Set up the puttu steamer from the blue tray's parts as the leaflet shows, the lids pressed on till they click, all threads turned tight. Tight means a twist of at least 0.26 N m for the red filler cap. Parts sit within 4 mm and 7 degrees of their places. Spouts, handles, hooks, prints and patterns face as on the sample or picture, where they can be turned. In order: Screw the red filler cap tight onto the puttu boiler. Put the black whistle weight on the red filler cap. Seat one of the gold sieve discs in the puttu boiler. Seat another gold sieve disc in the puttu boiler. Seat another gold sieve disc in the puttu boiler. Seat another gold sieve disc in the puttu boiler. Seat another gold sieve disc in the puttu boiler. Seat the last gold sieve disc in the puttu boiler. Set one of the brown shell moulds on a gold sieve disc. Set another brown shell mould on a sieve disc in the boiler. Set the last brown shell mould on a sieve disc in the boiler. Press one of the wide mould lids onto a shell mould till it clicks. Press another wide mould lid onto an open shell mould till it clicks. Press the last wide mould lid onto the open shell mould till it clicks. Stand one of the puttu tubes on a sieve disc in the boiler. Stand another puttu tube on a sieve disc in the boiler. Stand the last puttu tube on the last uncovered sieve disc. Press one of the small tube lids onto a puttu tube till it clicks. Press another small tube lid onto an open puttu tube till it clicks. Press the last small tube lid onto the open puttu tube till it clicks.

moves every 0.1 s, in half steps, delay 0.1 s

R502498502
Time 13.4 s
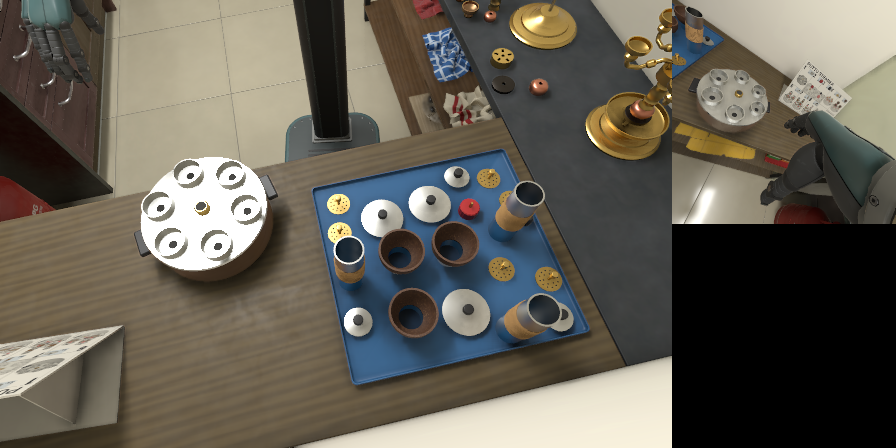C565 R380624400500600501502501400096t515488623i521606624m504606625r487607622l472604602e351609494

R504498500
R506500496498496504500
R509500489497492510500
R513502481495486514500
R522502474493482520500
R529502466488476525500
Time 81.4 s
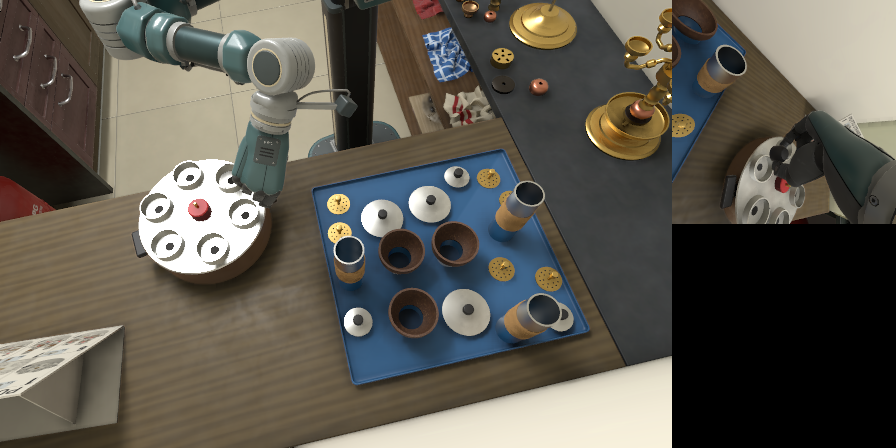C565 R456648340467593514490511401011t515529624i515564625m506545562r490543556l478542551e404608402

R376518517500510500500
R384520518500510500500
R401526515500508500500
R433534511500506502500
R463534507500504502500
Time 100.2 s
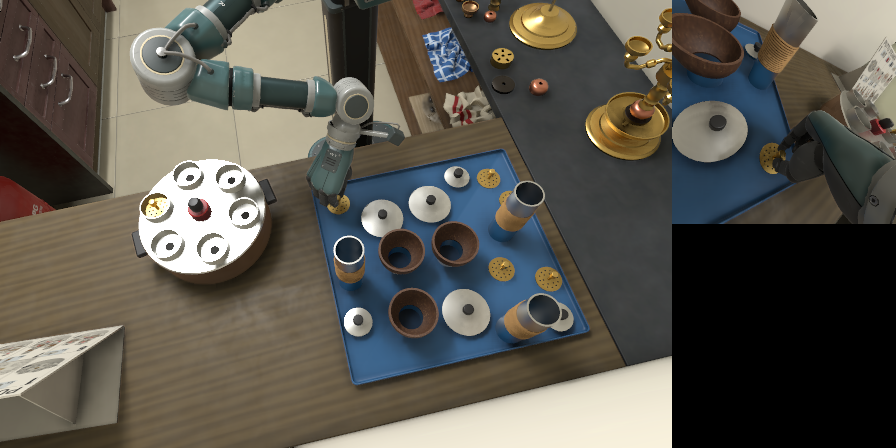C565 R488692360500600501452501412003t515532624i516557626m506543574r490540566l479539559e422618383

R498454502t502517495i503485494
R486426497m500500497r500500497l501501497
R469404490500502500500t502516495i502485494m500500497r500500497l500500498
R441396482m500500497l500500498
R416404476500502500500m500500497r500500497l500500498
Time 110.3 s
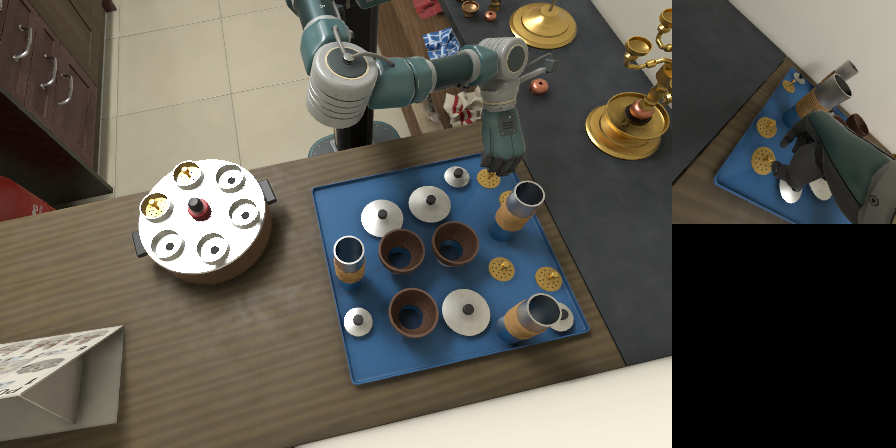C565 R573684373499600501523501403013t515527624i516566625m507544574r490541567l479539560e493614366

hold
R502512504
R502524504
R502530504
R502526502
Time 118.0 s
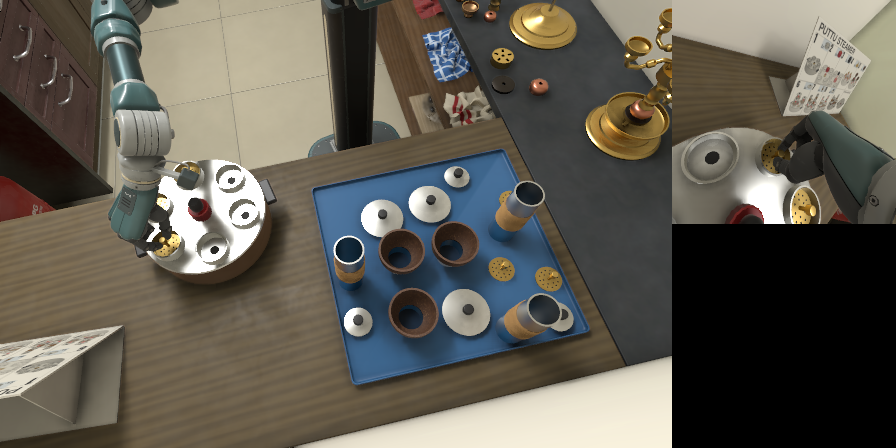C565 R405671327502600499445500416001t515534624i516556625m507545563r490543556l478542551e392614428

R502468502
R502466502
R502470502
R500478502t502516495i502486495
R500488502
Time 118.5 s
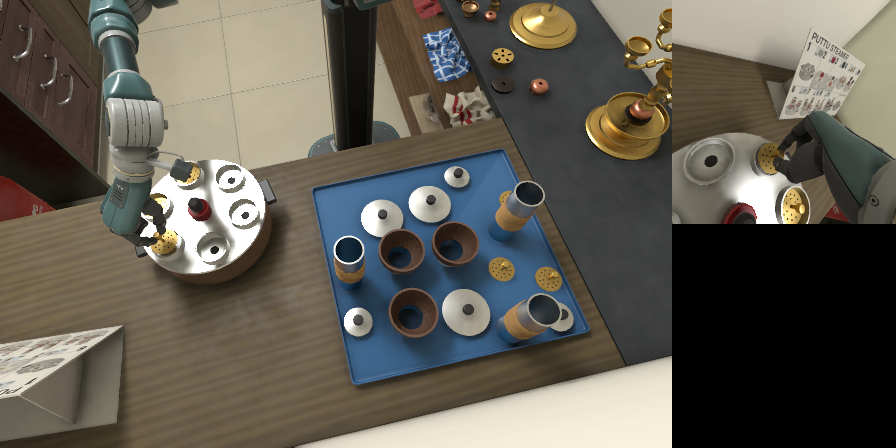C565 R405663327502600499445500416001t515534624i516556625m507545563r490543556l478542551e392614428

R502492502
hold
hold
hold
R500510502506500506500i503484494
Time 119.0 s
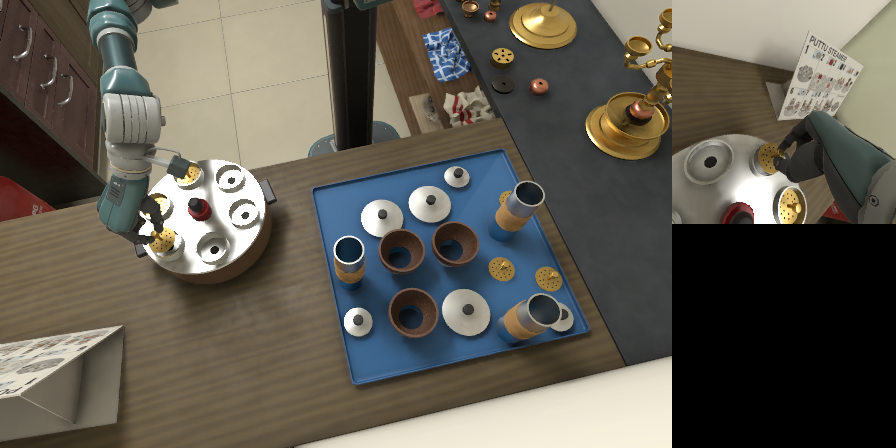C565 R405662327502600499445500416001t515535624i516557625m507545563r490543556l478542551e392614428

R496522502511500515500
R496528500515500519500
R496524498513500517500
R498518500509500511500
R494516502i502488495
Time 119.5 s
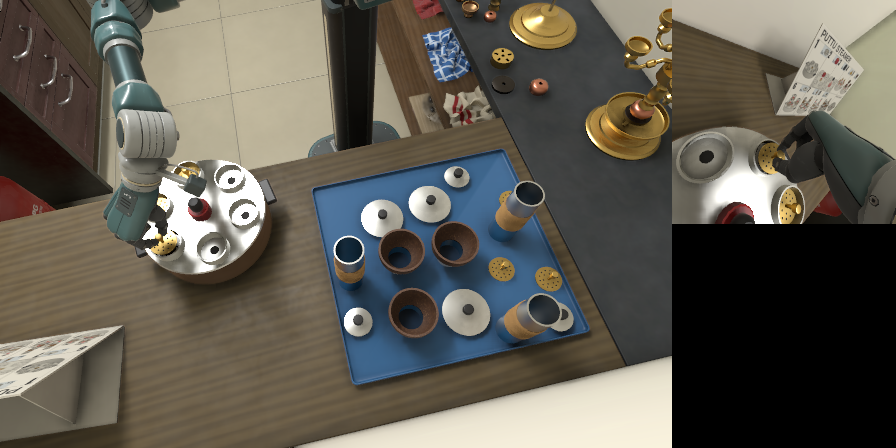C565 R405667327490599509446502416002t516533624i517554625m507545563r490543556l478542551e394613422

hold
hold
Rt501518494i501490496
hold
hold
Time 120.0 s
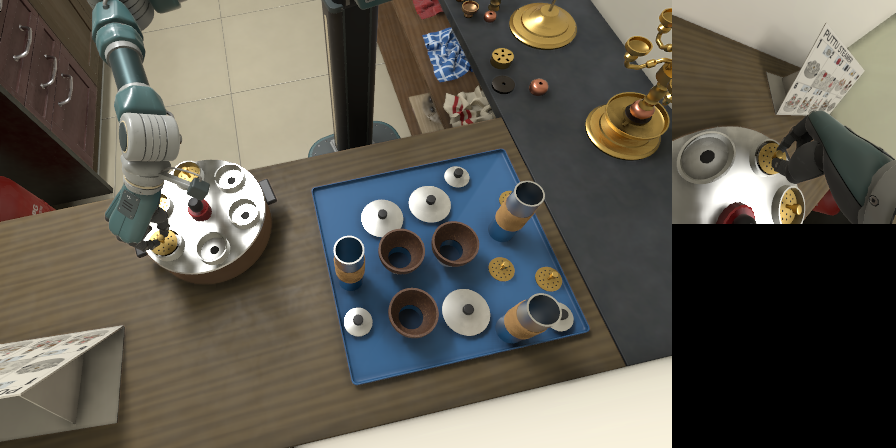C565 R405667327490599509446502416002t517532624i517554624m507545563r490543556l478542551e394613421

R488514505502502498500
R486518505504502494500
R482520505507502490500
R484522505507500490500
R484520505t500518494i502488495
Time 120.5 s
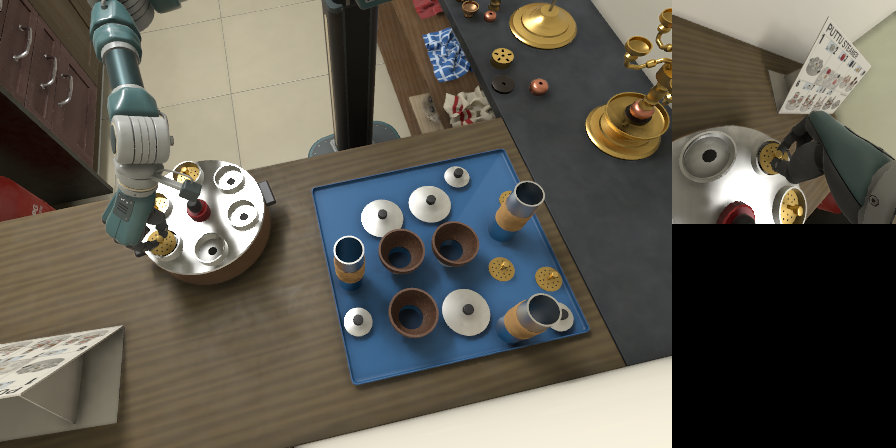C565 R404668326495599511446507416003t517532624i517553624m507545563r490543556l478542551e394613421

R487520507
R487520507502502500500
hold
R489518507
hold
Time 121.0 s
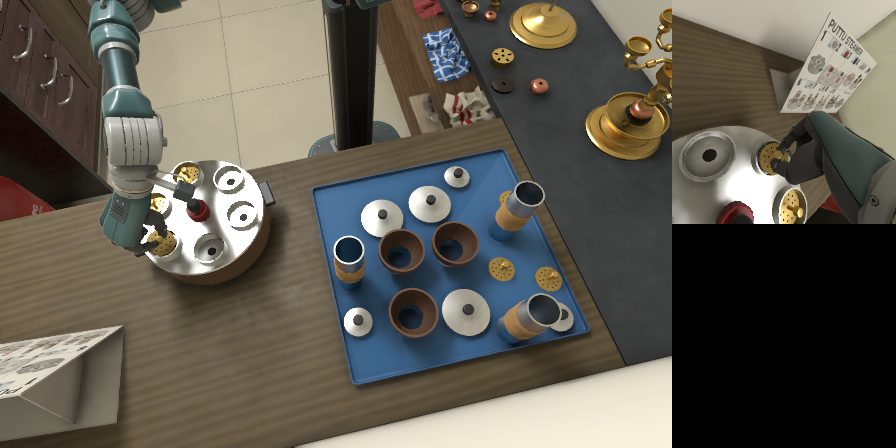C565 R404668326497599512446509416003t518530624i518552624m507545563r490543556l478542551e394613421

hold
R487520509502502500500
R485522509502502498500
R483526509500500496500
R483528509
R490520505498500498500
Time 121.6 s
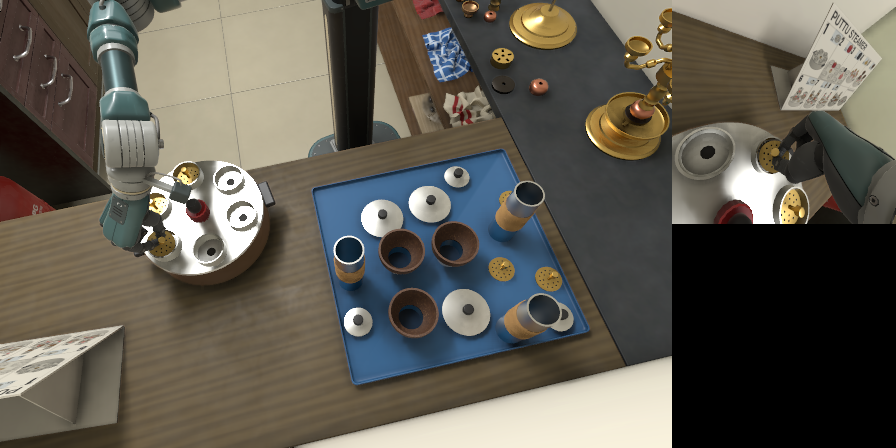C565 R401671327500599513446511417000t517538622i518547622m507545563r490543556l478542551e394613422

R504510504i501493497
R508516505t499497502i498507503m499498512r500498510l501497509
R506522502t499500502i498504503
R500526502t499502501i498503503
R500532502t500505500i499502502
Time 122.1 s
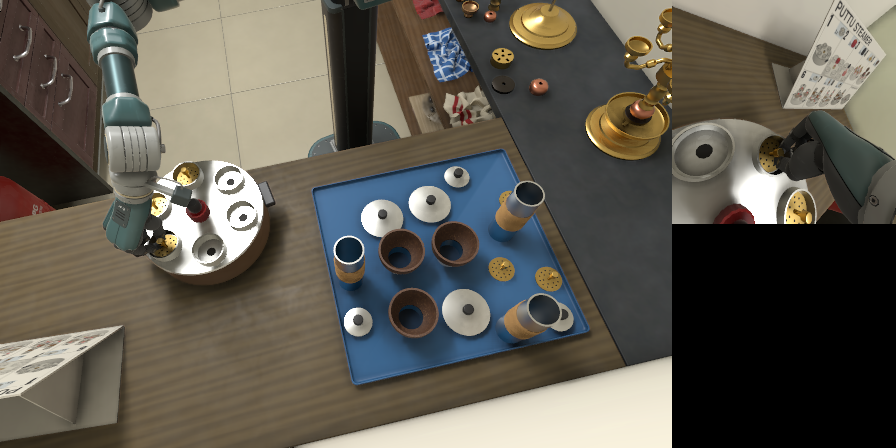C565 R401675327500599511446510416000t515537624i517548623m506543573r490540565l479539559e393613423

R500534504t500506500
Rt501504499
R498536504t502510497i501496499m500500498r500500499l500500498
Rt503516494i502490496m500500497r500500497
R500534504t503519493i502487494m500500497l501500497
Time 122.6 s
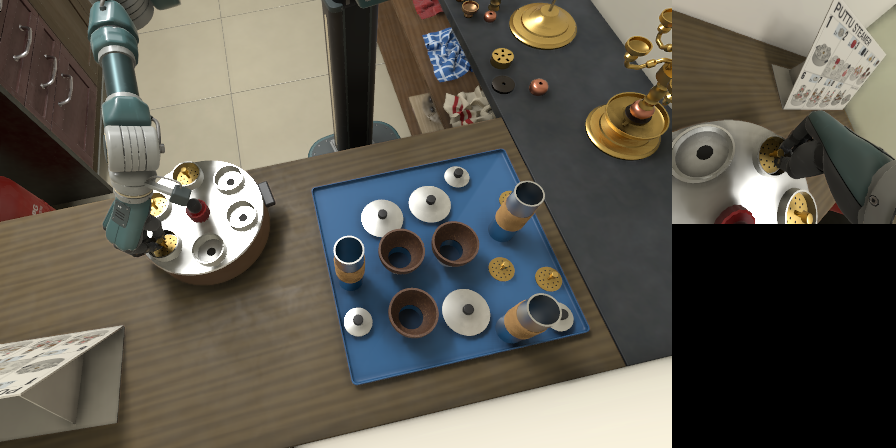C565 R401675327501599511446510416000t514537625i518547624m506543573r490541565l479539558e394613422

R500528504t503521493i502486494m500500497r500500497
R498520504m500500497r500500497l501501497
R498510504t503521493i501486493m501500497
R498504504m501500497r500500497l500500498
R500498504t504522492m500500497l500500498
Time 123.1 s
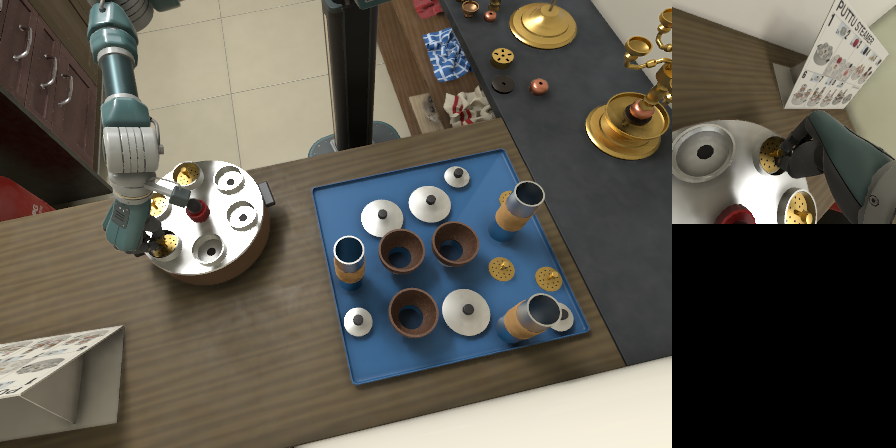C565 R401675327501599512446511416000t513538625i518546624m506543568r490541561l479540555e394613422

R502490504m500500497r500501497l500500498
R502484504m500500497l500501498
R502478504t504518494i502487494r500501498l500501498
R502474504t504512497i501495498m500501499r500501499l500501499
R502470502t504518494i501489495
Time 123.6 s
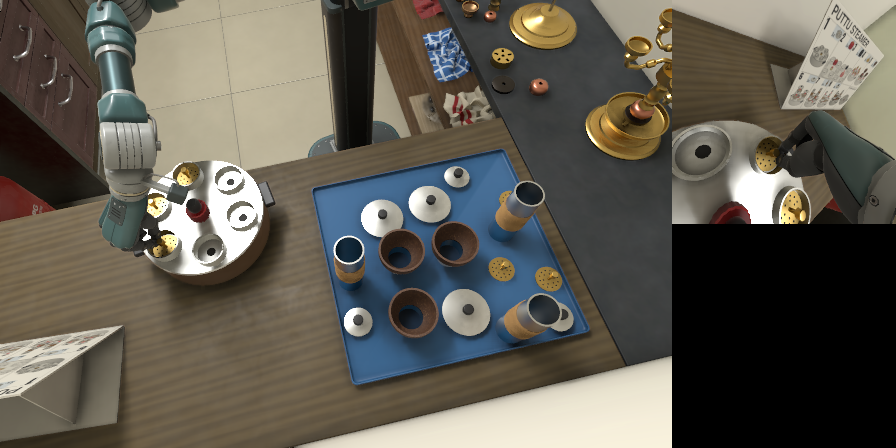C565 R401671327500599512446511417000t512540625i518548625m507544564r490542557l478541552e393613423

R502468502t504519493i501486494m500501499r499501499
R502468502i503485493m500501499l500501499
R502468502t505517494i503486494e502506498
R502472504t503503499i498501500m500499503r500499503l501499502e502506498
R502478502t504511497i501493498m500500501r500500501l501500501e502502498
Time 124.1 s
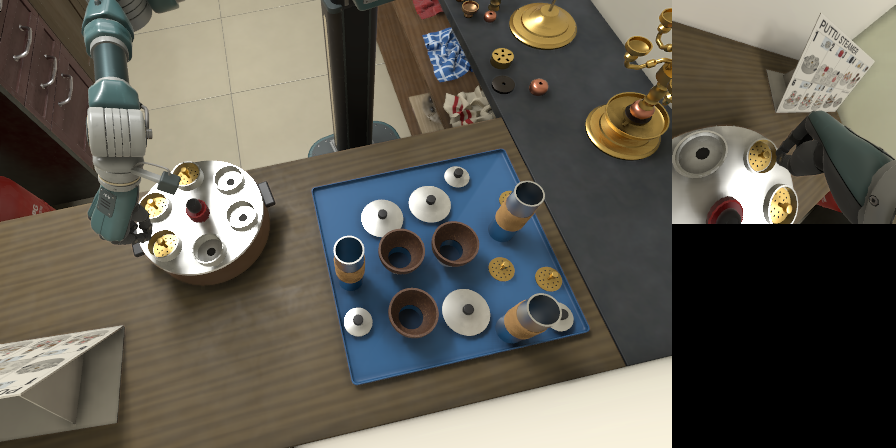C565 R401663327500599512446510417000t511540624i517549625m507545564r490542557l478541551e393614423

R502484502t504506498i501498499m500500501e502498498
Rm500500501r500500501l500500501e502500498
Rt503505498m500499502
Ri501497499m500499502r500499502l501499502
Rm500500502
R502496504t502504498r500500501
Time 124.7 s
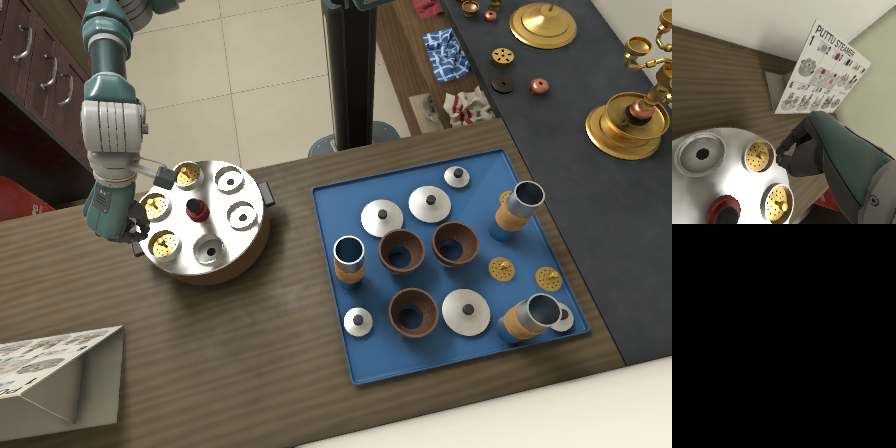C565 R401661327500599512446511417000t512541624i518551625m507544567r490541559l479541554e393614423

R504476504t502499499i500502500m500500502r500500502l501500501
R512454503t502491500i499511501m500500505r500500503l501499504
R542440503500498500500t502486501i498517501m500500506r500501504l500499504
R578438504498496500500i498514500r500500502l500499504
R610452506498496500500r500500502l500500502
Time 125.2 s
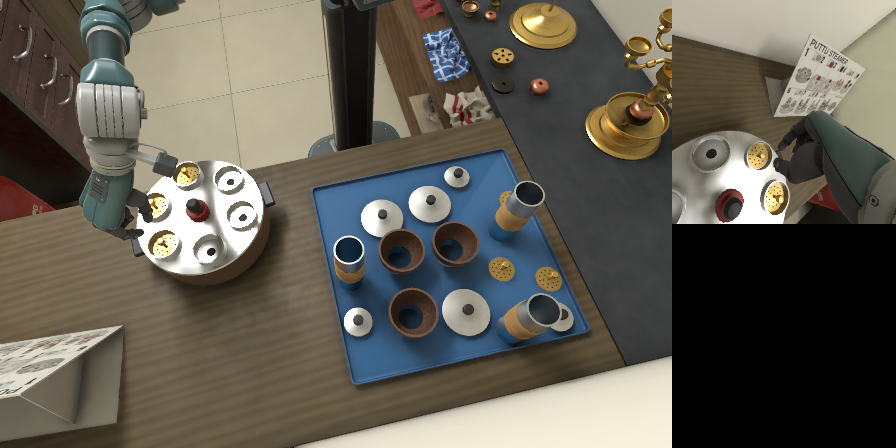C565 R407652327500599512447510416008t514530624i517563626m507544573r490542564l479539558e394613422

R628472509498494500500i499502500l500500501
R636486510498494500500r500499501
R636492510498494500500i499500500r500499501
R635494514500494500500t500501500e534484440
R635492516500494500500e539480437
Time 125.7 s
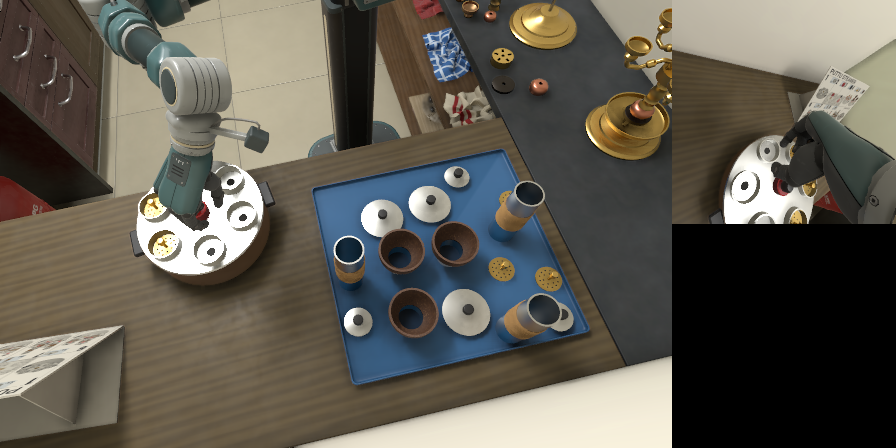C565 R444646329499600510452508413014t515526625i515567626m507544574r490541566l478539559e401611406

R637490518498494500500e545478435
R637494518498492500500
R635492520498492500500
R635492522498492498500
R635492524498492498500
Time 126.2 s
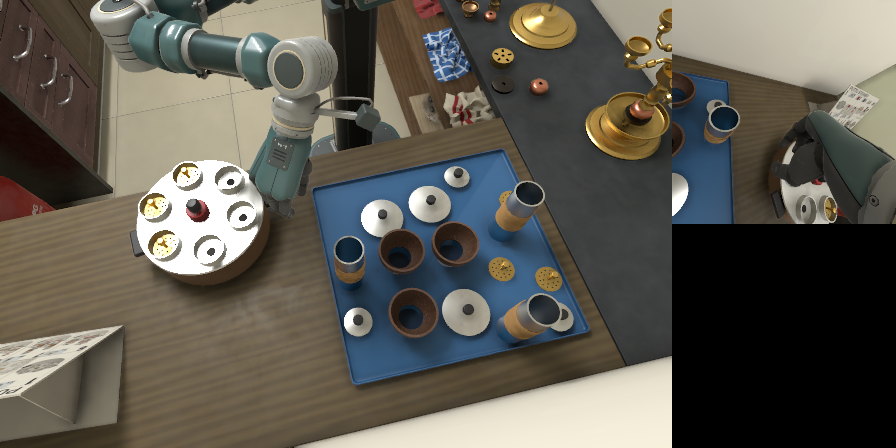C565 R480644333499600508457507410014t515527625i515567626m507544574r490541566l479539559e417605387

R634492526498492500500
R634492528496494500500
R634492528496494498500e602468447
R634492530498492498500e603440461
R632492532498492500500e611438470
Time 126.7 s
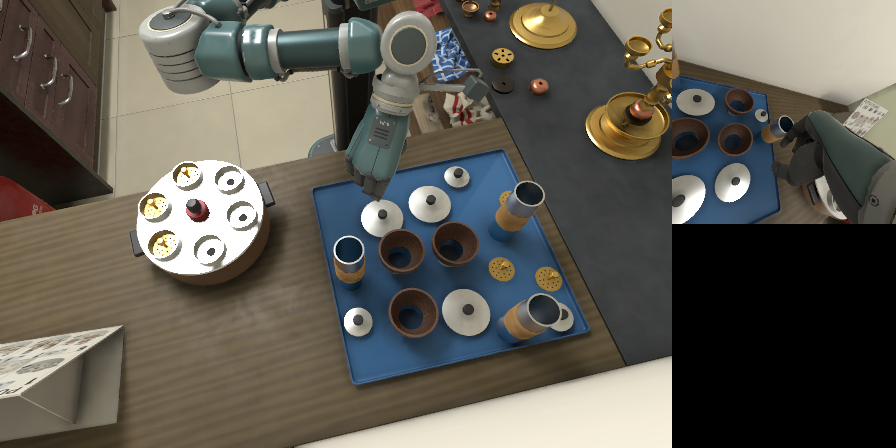C565 R516642340499600505463505407014t515527625i515567626m507544574r490540566l479539559e443597372

R632492534498492500500e618446479
R632494536498492498500e621464485
R632496538498492498500e621468495
R629502540498494498500e624468505
R629512540496494498500e624486509
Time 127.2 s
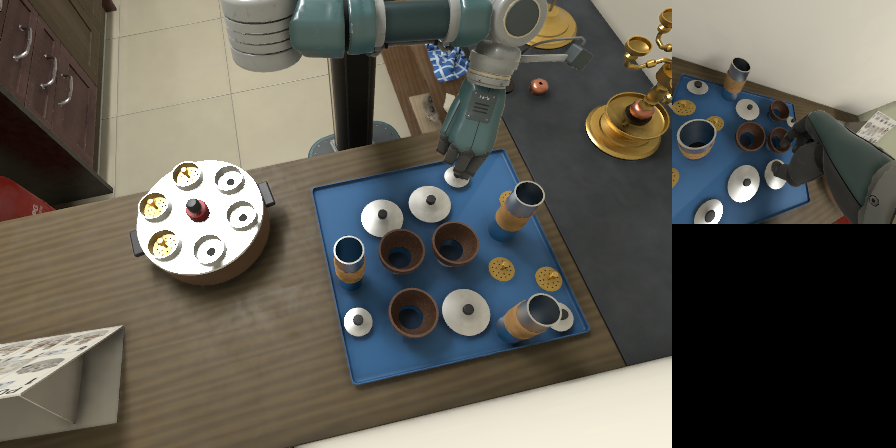C565 R551642348499600504469503405014t515527625i515567626m507544574r490541566l479539559e476585369

R627524541496494498500e622510511
R619546539498494500500e615526515
R608566536498494500500
R580592530498494498500
R553612522498494498500
